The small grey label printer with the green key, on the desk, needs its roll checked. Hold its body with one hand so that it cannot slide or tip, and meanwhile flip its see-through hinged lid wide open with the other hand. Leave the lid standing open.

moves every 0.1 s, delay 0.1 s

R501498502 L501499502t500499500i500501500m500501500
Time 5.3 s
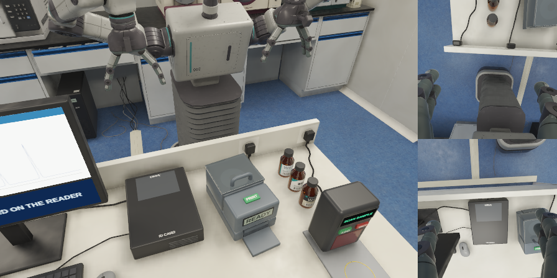C539 R449588417500600500596500530126t500425646i512574647m488574647e384560479 L560583452500600500404500470126t500575645i512426647m488426647e612546528

R505500500500497500500t500506500i500494500m500494500 L500500498499499501500t500494500i500506500m500506500
R511502496499493500500t500512500i500489500m500489500e508504489 L499503491497499502500t500488500i500512500m500512500
R519504492498488500500t500511500i500489500m500489500e512505485 L499508483495498504500t500489500i500511500m500511500
R526507490497484499500t500509499i500490499m500490499 L499512476493497505500t500490500i500511500m500511500
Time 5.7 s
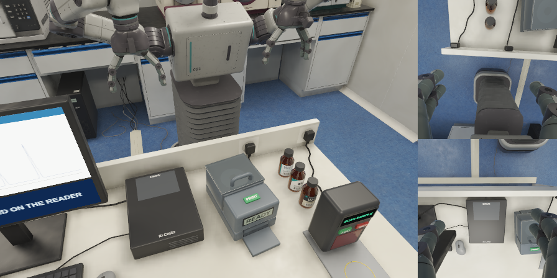C539 R452589416500600499593500536114t500434646i512565647m488565647e385561477 L560585449498600497405497469114t500566646i512435647m488435647e612546527

R530509489497481499500t500507500i500489500m500489500 L499515473492497506500t500493500i500511500m500511500
R531509489497480499500t500506500i500489500m500489500 L498516473492497506500t500495500i500511500m500511500
R531510488497481500500t500506500i500488500m500488500 L498517473492496506500t500495500i500511500m500511500
R531511488496481500500t500506500i500489500m500489500 L498519472492496506500t500494500i500511500m500511500
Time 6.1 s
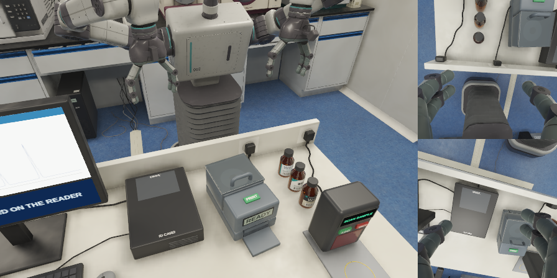C539 R464593410502600496580501560092t500443646i512552647m488552647e392561471 L559592436490599487407486466092t500557646i512448647m488448647e614551524

R531512488496481500500t500507500i500489500m500489500 L498521472492497507500t500492500i500511500m500511500
R531513488497481499500t500508500i500488500m500488500 L498522472492497507500t500491500i500504500m500504500e503515490
R531514489497481500500t500509500i500488500m500488500 L499522473492497506500t500491500i500505500m500505500e501513490
R530514489496481500500t500509500i500488500m500488500 L498523473492497506500t500491500
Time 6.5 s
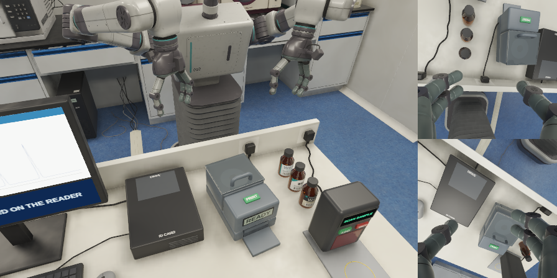C539 R478599404504600493560504580070t500451646i512538647m488538647e401561465 L558601423482595475411474463073t500548646i512458647m488458647e615556520

R531514488496481500500t500509500i500488500m500488500 L497524472492497507500t500500499
R530515488496482501500t500509500i500495500m500495500 L497524472492496507500t500491499i500511499m500511499
R530516488496481501500t500512500i500495500m500495500e526504488 L498524473493497507500t500497500i500501500m500501500
R529516488496481501500t500512500 L498525473493497507500t500491499i500505499m500505499
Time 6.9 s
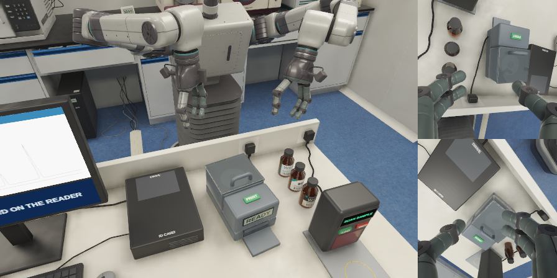C539 R491606399505599488535509593048t500462646i512527647m488527647e410563460 L556612410475590464416461463058t500541645i512465647m488465647e616563516

R528515489496482501500t500503499i500496499m500496499 L497523473492497507500t500501500i500495500m500495500
R528515489496481501500t500511497i500490497m500490497 L496523474492497507500
R527516489495481501500t500502500i500499500m500499500 L496523474493497507500
R526516489495481501500t500508498i500496499m500496499 L496523474493497507500
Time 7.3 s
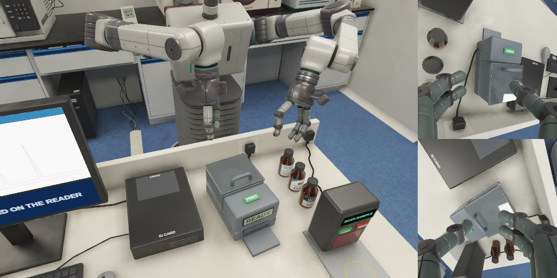C539 R503613393507599485507514599030t500473644i512521645m488521645e420565456 L555623398468583454422450464060t500539645i512462646m488462646e616572511

R525516489496481502500t500499501i500505501m500505501 L496522475492497508500
R523516489496482502500i500504501m500504501 L496520476492497508500
R523516490495482502500 L495519476493497508500
R521514490495482502500 L494517478493498507500
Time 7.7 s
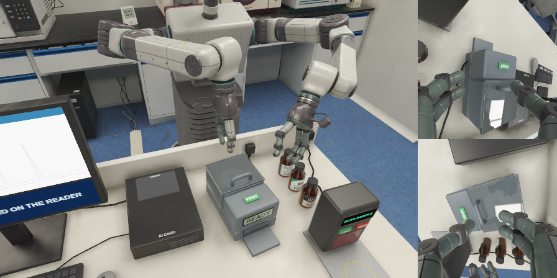C539 R514621388509598481480520596032t500474645i512524646m488524646e430569453 L553632386461574445429438466062t500540645i512461646m488461646e615583506

R517511492496484502500 L495513482494498506500
R512509494497488502500 L496509487495498505500
R506504497498493501500 L497504493
L498501498
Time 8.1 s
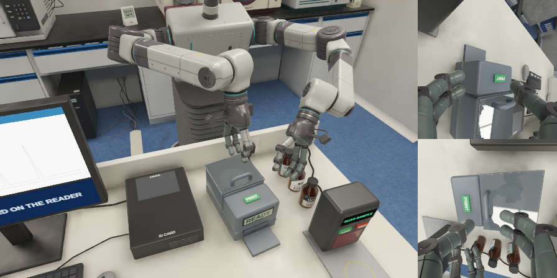C539 R521626384510597479460523588034t500474645i512525647m488525647e437572451 L552638379457566439436430470062t500540645i512461646m488461646e613592503

Le495501497
hold
hold
hold
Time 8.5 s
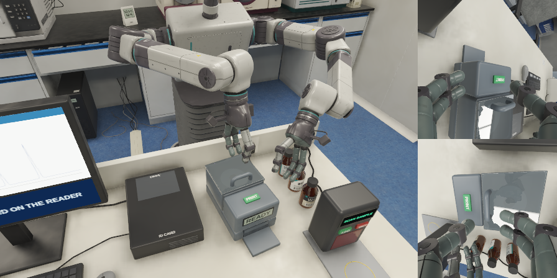C539 R521626384510597478459524588034t500474645i512525647m488525647e437572451 L551638378457566438436430470062t500540645i512461646m488461646e612591502

R500499501 L500498501
hold
R500497502 L499496503
L499496503
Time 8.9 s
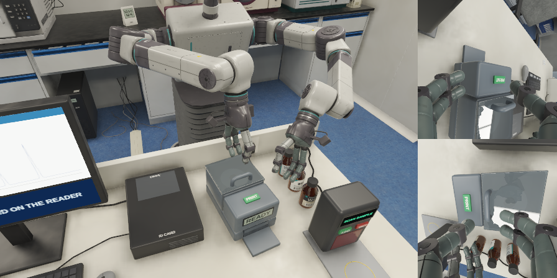C539 R521627384510597478459524588034t500474645i512525647m488525647e437573451 L551638378457566438436430470062t500540645i512461646m488461646e612591502

hold
R499498502
L500498501
R499499501t500501500i500498500m500498500 L499499501t500498500i500502500m500502500
R500509499t500502500 L496507497t500495500i500505500m500505500
R501521496499501500500t500508498i500493498m500493498 L492519491499501501500
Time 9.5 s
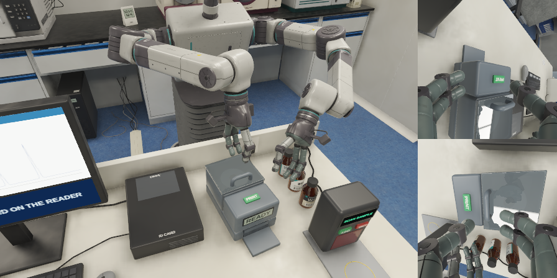C539 R521626384510597478459524588033t500474645i512525647m488525647e437572451 L551638378457566438436430470062t500540645i512461646m488461646e613591502

R502530493t500503500i500498500m500498500 L490529487t500497500i500502500m500502500
R503532492500501499500t500505499i500495499m500495499 L489532486500501500500t500491498i500507499m500507499
R502527495500501499500t500499501i500501501m500501501 L491525489t500498500i500501500m500501500
R501518497 L493517493
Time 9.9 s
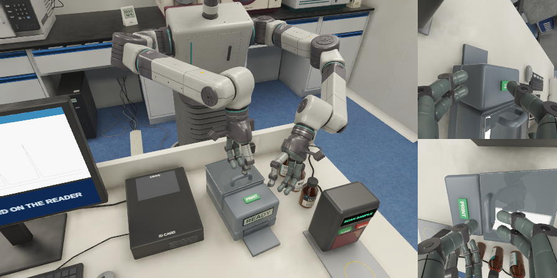C539 R522638381510597478460524588024t500479645i512520646m488520646e439578449 L548649373456565439436429471051t500534645i512466646m488466646e607600497

R500508500t500498501 L497507497t500503501
L498502501i500499500m500499500
R499499501
L500499502
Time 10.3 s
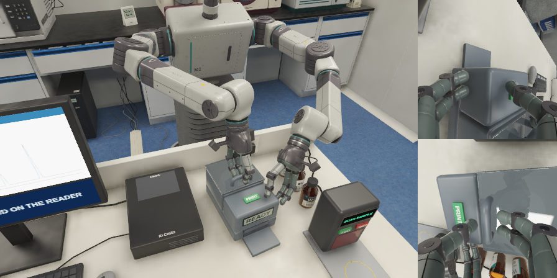C539 R523644380510597478460525588026t500478645i512521647m488521647e439581448 L546654370455565439436429471050t500534645i512467646m488467646e603603496

R500499501
hold
Rt500504500i500495500m500495500 Lt500496500i500504500m500504500
Rt500505500 Lt500495500i500505500m500505500
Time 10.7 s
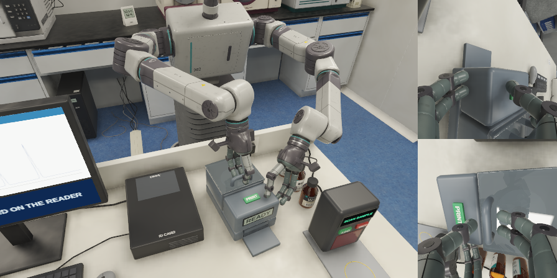C539 R523644380510597478460525588026t500478645i512521647m488521647e439581448 L546654371456565439436429471050t500534645i512466646m488466646e603604496

Rt500505500i500495500m500495500 Lt500495500
Rt500505500i500495500m500495500 Lt500495500i500505500m500505500
Rt500505500i500495500m500495500 Lt500495500i500505500m500505500
Rt500505500i500495500m500495500 Lt500495500i500505500m500505500
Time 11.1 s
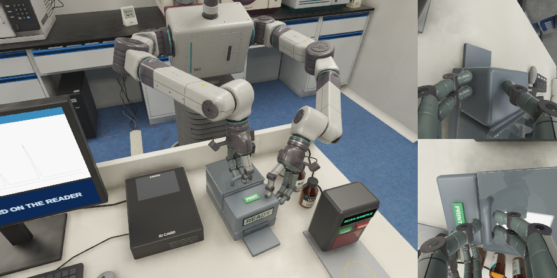C539 R523644380510597478460525588013t500484645i512515647m488515647e439581448 L546654371456565439436429471039t500528646i512472646m488472646e603604496

Rt500505500i500495500m500495500 Lt500495500i500505500m500505500
Rt500500499i500494500m500499500 Lt500501500i500505500m500505500
Rt500504498i500497498m500496498 Lt500501500i500505500m500500501
Rt500510496i500494497m500493497 Li500505500m500500499
Rt500514494i500491495m500490495 Li500505500
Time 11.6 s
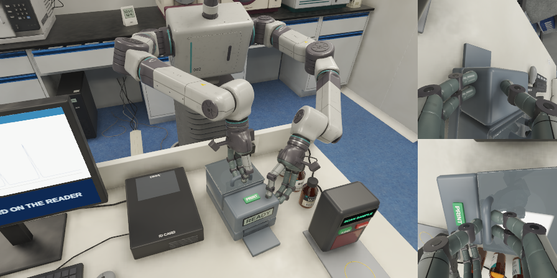C539 R523644380510597478460525588008t500486646i512511647m488512647e439581448 L546654371456565439436429471032t500527646i512479646m488476647e603603496

Li500505500
Ri500490496m500490496 Li500505500m500499500
Li500505500
Lt500498500i500501500
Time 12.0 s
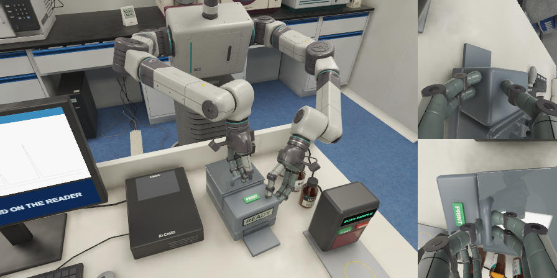C539 R523644380510597478460525588006t500488645i512511646m488511646e439581448 L546654371456565439436429471030t500527646i512485647m488475646e603603496

Lt500494499i500503499m500502500
R499496502499500500500 Lt500493498m500503499
R498491504496500499500e497495501 L499500501t500493498i500505498m500504499
R497485506493500497500e488489503
R496480510489500495500 L499501502m500503500
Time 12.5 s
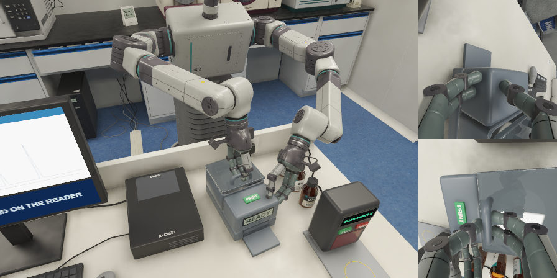C539 R522642381511596474461528587006t500488645i512511646m488511646e438579449 L546654371456565439436429471027t500525645i512485647m488477646e603603496

R494477513487500494500
R493477516487500494500 Li500504499
R492479517487500495500
R492481519488500495500
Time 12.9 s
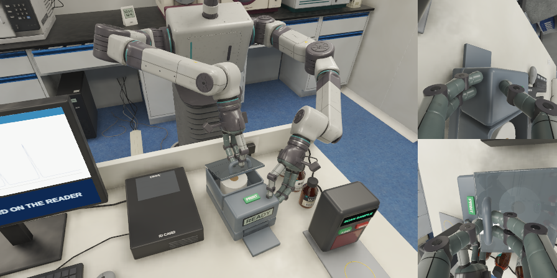C539 R520633385520588457464547580006t500488645i512511647m488511647e426572452 L546654371456565439436429471026t500525645i512486646m488478646e603604496

R491482521488500494500
R490485523487500494500
R490487524487500495500
R489490524487500495500e481490512
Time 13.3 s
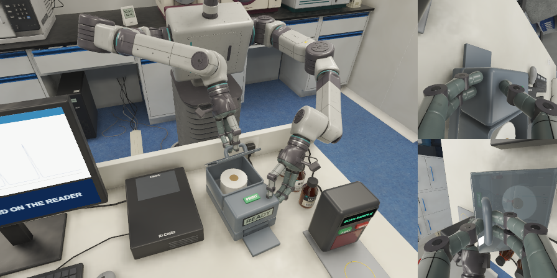C539 R517626393527576441469565569005t500489644i512511647m488511647e414566457 L546654371456565439436429471026t500525645i512486646m488478646e603604496

R489493525487500495500
R489495525488500495500
R489497525488500495500
R489499525487500494500
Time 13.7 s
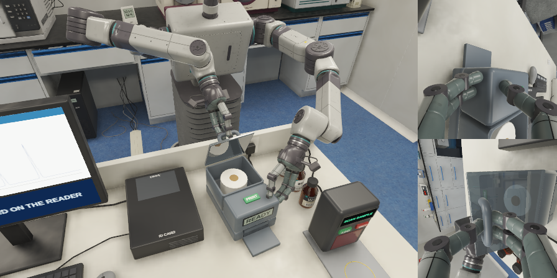C539 R512623403533561428475579555004t500489644i512510646m488510646e405562463 L546654371456565439436429471026t500525645i512486646m488478646e603604496

R489501525487501494500e488502505
R489503524488501495500
R491503521489500496500
R493503516491500496500t500509497i500491496m500491496
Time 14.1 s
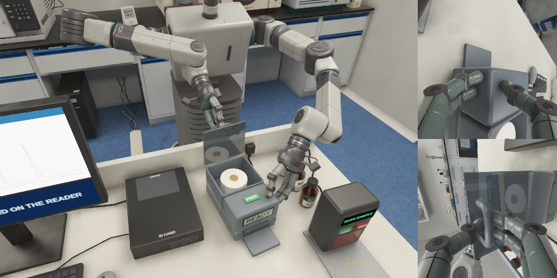C539 R508624413537544418482590540002t500490644i512510646m488510646e399564465 L546654371456565439436429471026t500525645i512486646m488478646e603604496

R495501511494500497500
R498499506
hold
hold
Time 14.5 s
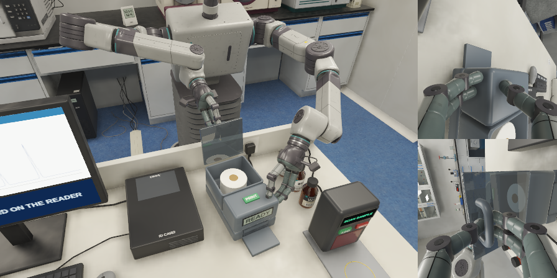C539 R506625416538536415486593533002t500491644i512510646m488510646e397567465 L546654371456565439436429471026t500525645i512486646m488478646e603604496

Rt500505498i500494497m500494497
Rt500501500i500499500m500499500
Rt500499500i500501500m500501500
Rt500498500i500501500m500501500
R500499502t500498499i500501499m500501499
Rt500498499i500502499m500502499
Rt500493500i500507499m500507499
Rt500491501i500509500m500508500
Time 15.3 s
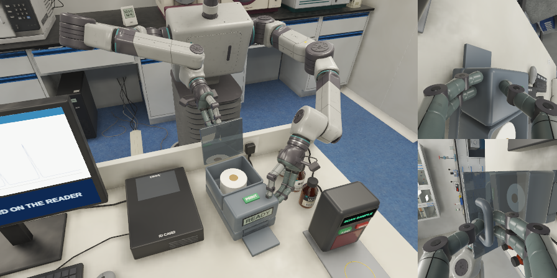C539 R506625416538536415485593533009t500487644i512514646m488514646e397566465 L546654371456565439436429471026t500525645i512486646m488478646e603604496

Ri500506500m500506500
hold
Rt500497500
hold
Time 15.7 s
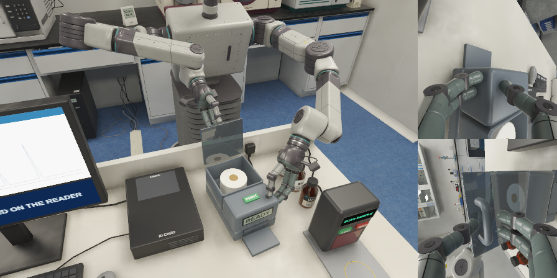C539 R506625416538536415485593533024t500479645i512521646m488521646e397566465 L546654371456565439436429471026t500525645i512486646m488478646e603604495

Rt500498500
Rt500498501
hold
R499498503 Lt500496499i500502499m500501500
R497496507502500501500 Lt500499500i500501500m500501500
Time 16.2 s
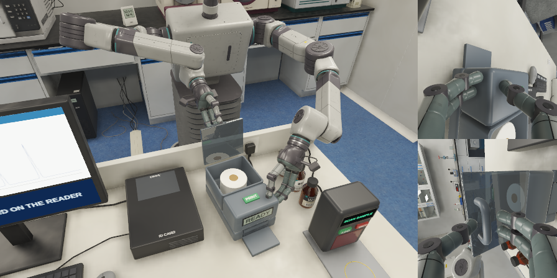C539 R506625416538536415485593533026t500477646i512521646m488521646e397566465 L546654371456565439436429471026t500525645i512486646m488478646e603604495

R495494513504500502500t500501500e496493506 Lt500501500i500499500m500499500
R492493519507500503500e493490510 Lt500502500i500498500m500498500
R491488521510500505500e490491512 L501496503t500502500i500497500m500497500
R493477517513501506500e488497510 L504487507t500503500i500496500m500496500
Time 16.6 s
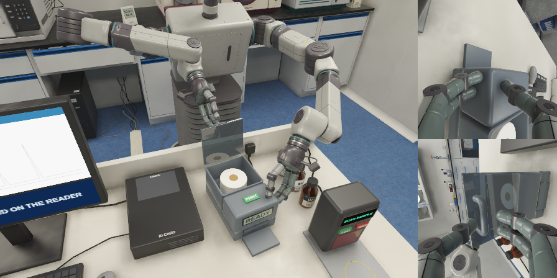C539 R503623422537544418482590540026t500478646i512521646m488521646e394564468 L546654371455565439436429471029t500527645i512485646m488477646e603604495

R496468511515500507500e490500507 L507474511t500507500i500489500m500492500
R498464507515500506500 L511463516t500512500i500481500m500487500
R499466504512500505500 L512459517t500512500i500480500m500487500
R500473503509500504500 L511465516t500507500m500492500
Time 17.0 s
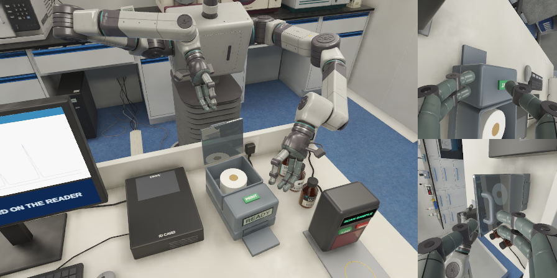C539 R501610426532563429474578558026t500478646i512521646m488521646e390562472 L549643375456565438436429471049t500535646i512471646m488467646e608597499

R501483502506499503500 L507476511i500493500
R500491501503499501500 L503488505
R500497501501500500500 L501495502
R500499501
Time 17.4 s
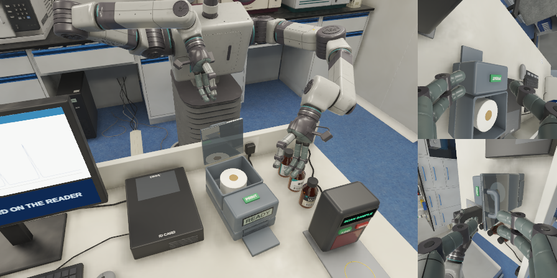C539 R501605427530569434471572563026t500478646i512521646m488521646e390561473 L552635379456565439436429471061t500540646i512462646m488462646e613591503

hold
hold
hold
hold
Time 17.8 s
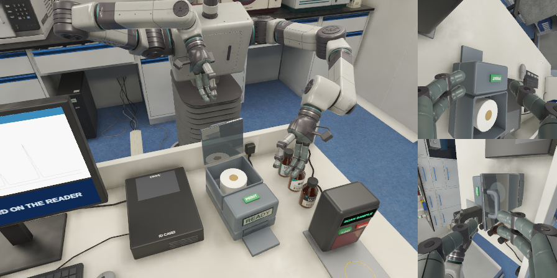C539 R502605427530569434472572563026t500478646i512521646m488521646e390560473 L552635379456565439436429471061t500540646i512461646m488461646e613591503

hold
hold
hold
hold
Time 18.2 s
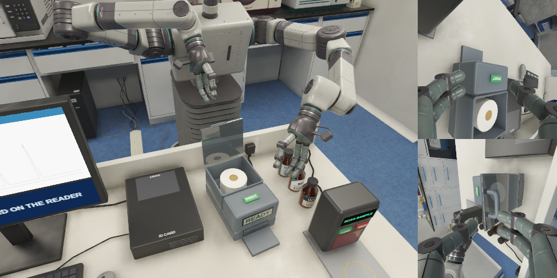C539 R502605427530569434472572563026t500478646i512521646m488521646e390560473 L552635379456565439436429471061t500540646i512461646m488461646e613591503

done
